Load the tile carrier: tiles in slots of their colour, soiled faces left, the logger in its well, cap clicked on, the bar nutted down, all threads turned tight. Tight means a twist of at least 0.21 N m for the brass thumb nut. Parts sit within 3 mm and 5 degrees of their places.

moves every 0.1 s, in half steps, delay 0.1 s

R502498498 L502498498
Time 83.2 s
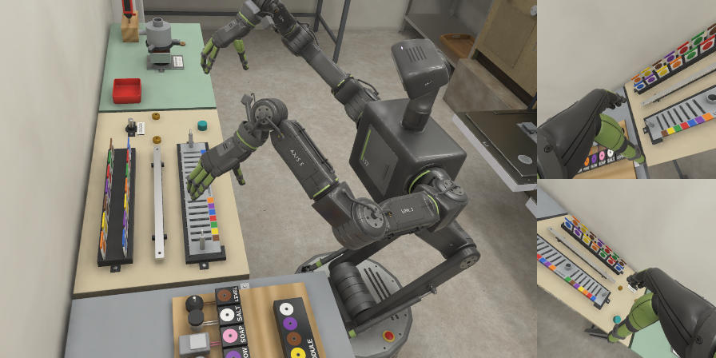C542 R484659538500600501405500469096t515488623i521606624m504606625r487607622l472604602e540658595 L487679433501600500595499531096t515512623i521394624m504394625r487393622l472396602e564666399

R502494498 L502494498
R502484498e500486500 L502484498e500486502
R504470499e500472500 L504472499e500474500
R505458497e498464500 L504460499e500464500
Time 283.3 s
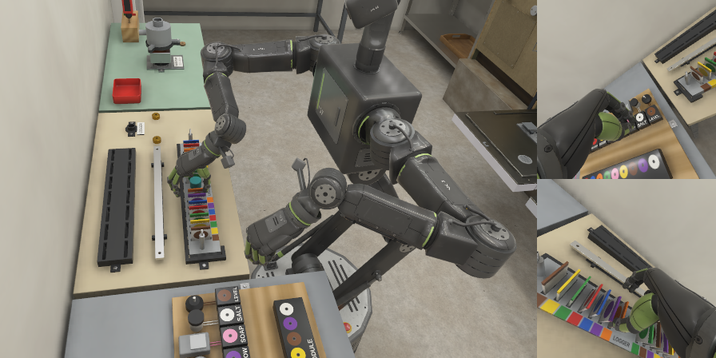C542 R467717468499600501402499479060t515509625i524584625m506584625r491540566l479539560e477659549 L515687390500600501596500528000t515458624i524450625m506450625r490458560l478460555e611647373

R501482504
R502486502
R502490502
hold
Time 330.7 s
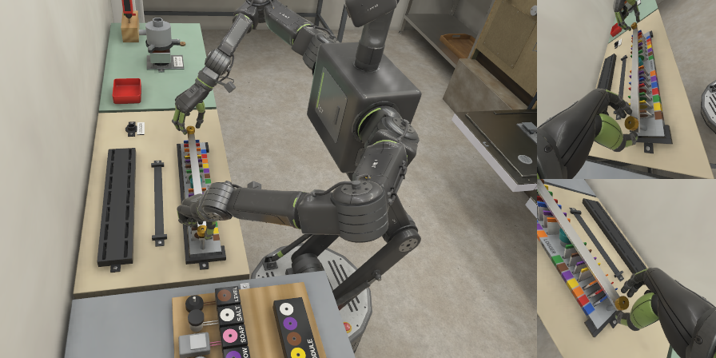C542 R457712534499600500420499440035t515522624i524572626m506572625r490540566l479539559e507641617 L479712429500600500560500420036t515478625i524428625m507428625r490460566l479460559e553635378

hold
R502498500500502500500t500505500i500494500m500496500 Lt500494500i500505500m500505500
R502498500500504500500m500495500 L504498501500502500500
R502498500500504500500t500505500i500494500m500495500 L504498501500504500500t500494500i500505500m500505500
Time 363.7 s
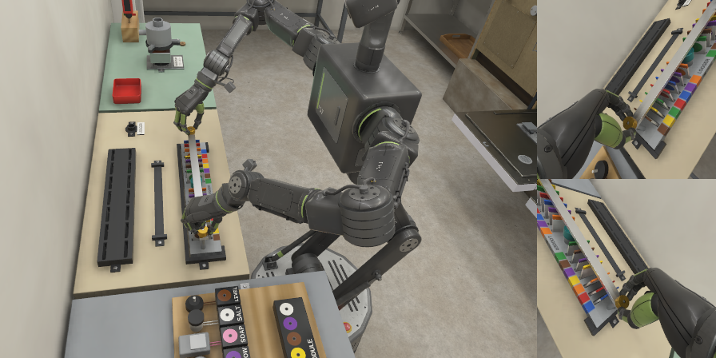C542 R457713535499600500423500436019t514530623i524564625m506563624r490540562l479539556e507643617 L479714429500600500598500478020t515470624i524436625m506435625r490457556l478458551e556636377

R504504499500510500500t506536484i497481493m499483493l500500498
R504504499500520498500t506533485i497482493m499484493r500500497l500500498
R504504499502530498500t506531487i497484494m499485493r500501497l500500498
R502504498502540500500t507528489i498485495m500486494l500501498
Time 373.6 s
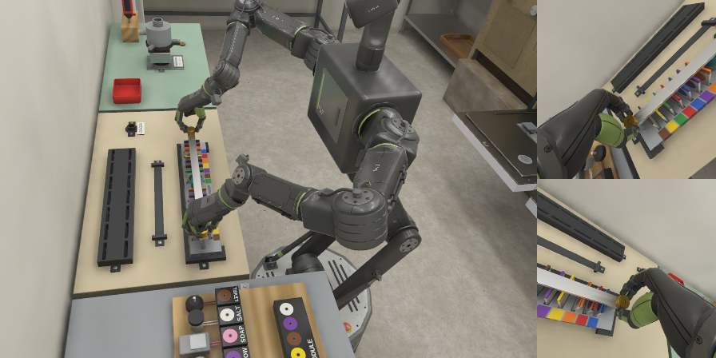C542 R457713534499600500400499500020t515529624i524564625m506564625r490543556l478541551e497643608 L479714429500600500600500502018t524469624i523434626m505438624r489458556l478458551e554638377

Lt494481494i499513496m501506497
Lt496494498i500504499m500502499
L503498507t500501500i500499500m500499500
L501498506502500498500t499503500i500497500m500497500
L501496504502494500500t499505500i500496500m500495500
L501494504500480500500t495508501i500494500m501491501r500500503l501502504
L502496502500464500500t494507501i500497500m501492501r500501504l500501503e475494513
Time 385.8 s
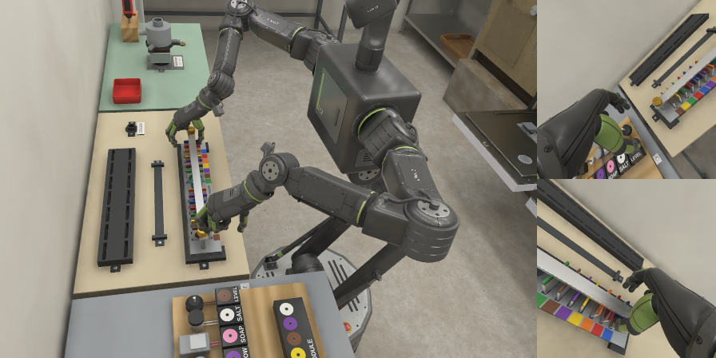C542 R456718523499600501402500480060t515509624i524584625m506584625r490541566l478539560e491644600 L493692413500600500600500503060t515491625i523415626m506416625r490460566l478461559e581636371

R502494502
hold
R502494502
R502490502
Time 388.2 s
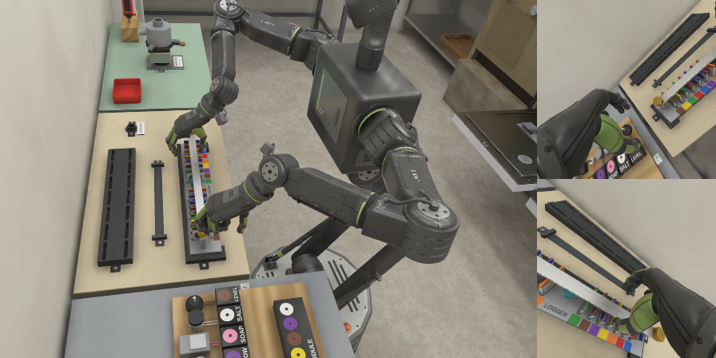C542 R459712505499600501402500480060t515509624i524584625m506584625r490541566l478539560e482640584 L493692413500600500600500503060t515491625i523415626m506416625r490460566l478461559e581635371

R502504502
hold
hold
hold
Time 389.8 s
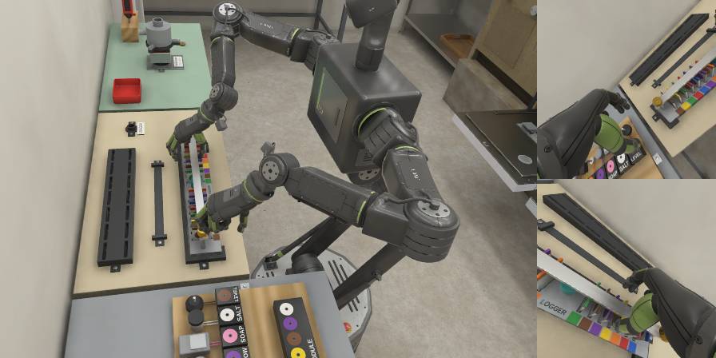C542 R459718506499600501402499480060t515509624i524584625m506584625r490541566l478539560e482643584 L493692413500600500600500503060t515491625i523415626m506416625r490460566l478461559e581635371

R502500502
hold
hold
R502496500
R502494500
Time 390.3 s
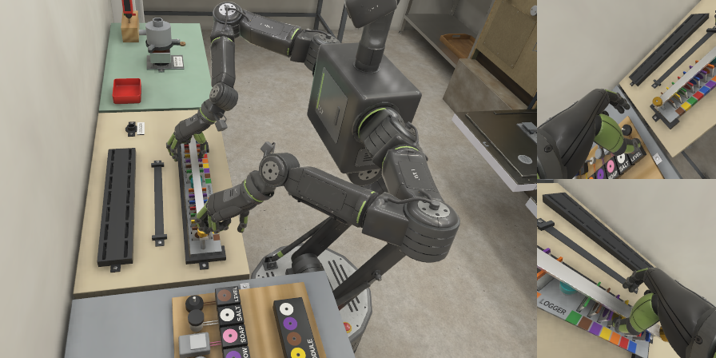C542 R459718506499600501402499480060t515509624i524584625m506584625r490541566l478539560e482643584 L493692413500600500600500503060t515491625i523415626m506416625r490460566l478461559e581635371

hold
R502494502
R502490500
R502486500
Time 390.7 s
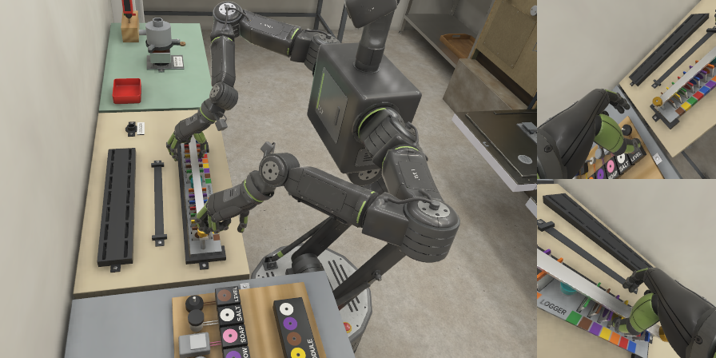C542 R459717506499600501402499479060t515509624i524584625m506584625r490541566l478539560e482643584 L493692413500600500600500503060t515491625i523415626m506416625r490460566l478461559e581635371

R502484500
R502482502
R502486502
R502492502
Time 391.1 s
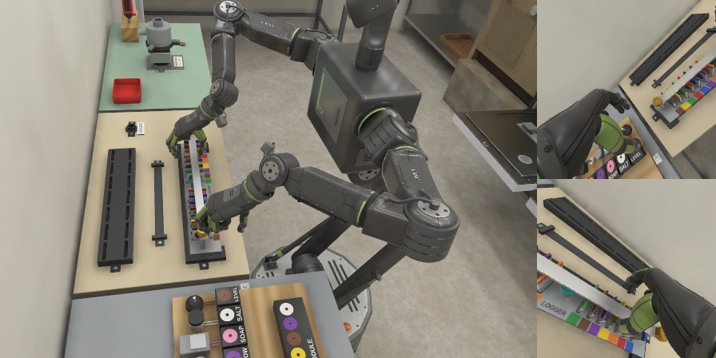C542 R459714506499600501402499480060t515509624i524584625m506584625r490541566l478539560e483641585 L493692413500600500600500503060t515491625i523415626m506416625r490460566l478461559e581635371

hold
hold
hold
R502458511
R503424525498498500500
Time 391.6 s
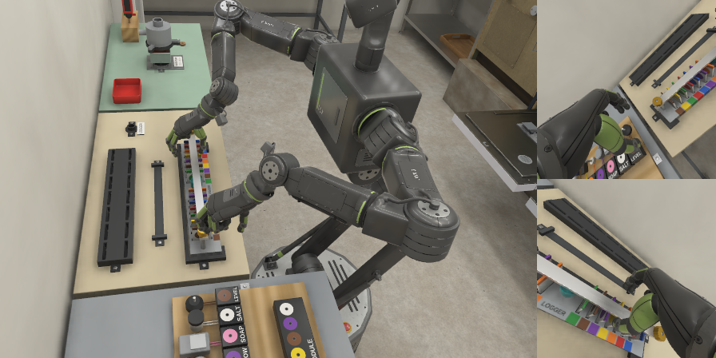C542 R459714506499600501402499480060t515509624i524584625m506584625r490541566l478539560e483641585 L493692413500600500600500503060t515491625i523415626m506416625r490460566l478461559e581635371

R508432563498492500500
R511456598500490500500
R514470617500490500500e591504618
R513472621500488500500
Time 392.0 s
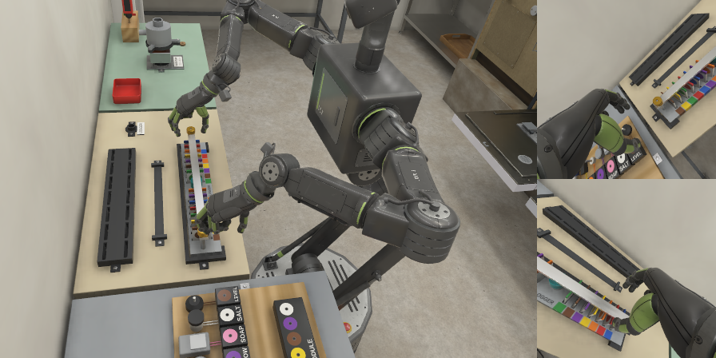C542 R460700519499600500403499475060t515509624i524584625m506584625r490541566l478539560e493636601 L493692413500600500600500503060t515491625i523415626m506416625r490460566l478461559e581635371

R511472618500488500500
R512474615500490498500
R511478598500490498500
R509480579502492500500
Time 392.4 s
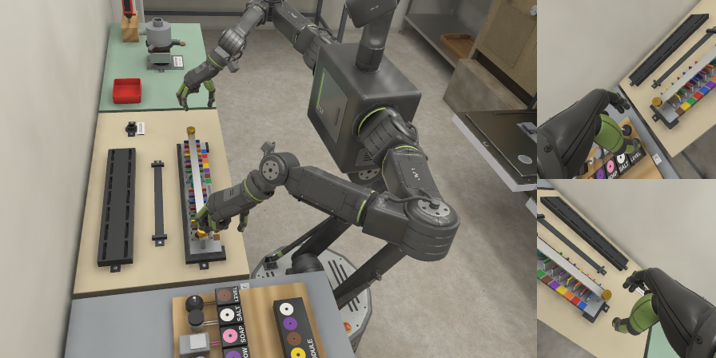C542 R463695545500600499406499467060t515509624i524584625m506584625r490541566l478539560e518644624 L493692413500600500600500503060t515491625i523415626m506416625r490460566l478461559e581636371

R506486544
R502492513
R500496500
hold
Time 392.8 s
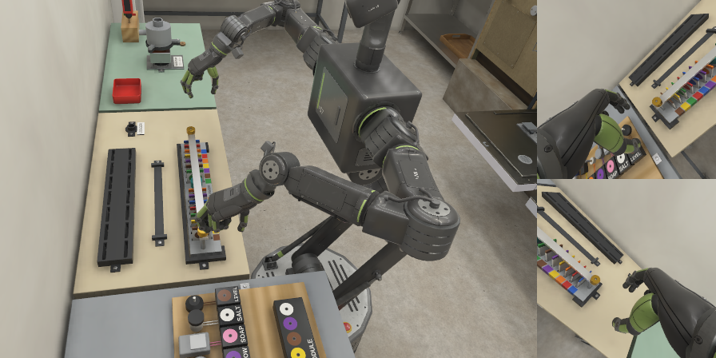C542 R464692556500600500407500464060t515509624i524584625m506584625r490541566l478539560e529649629 L493692413500600500600500503060t515491625i523415626m506416625r490460566l478461559e581635371

hold
hold
hold
hold
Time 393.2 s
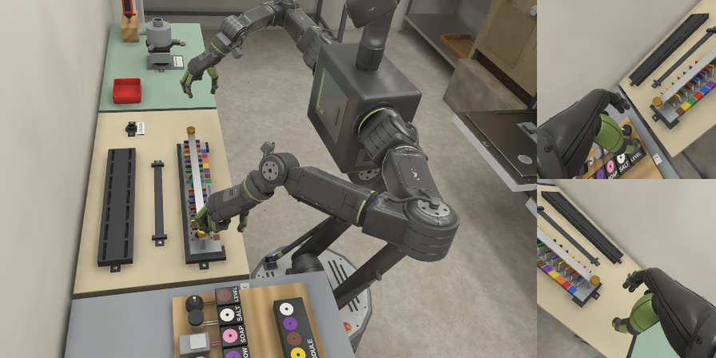C542 R463692556500600500407500464060t515509624i524584625m506584625r490541566l478539560e529649629 L493692413500600500600500503060t515491625i523415626m506416625r490460566l478461559e581635371

hold
hold
hold
hold
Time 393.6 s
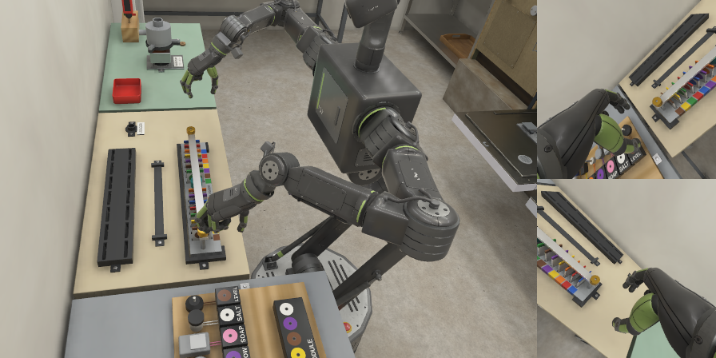C542 R463692556500600500407500464060t515509624i524584625m506584625r490541566l478539560e529649629 L493692413500600500600500503060t515491625i523415626m506416625r490460566l478461559e581635371

done
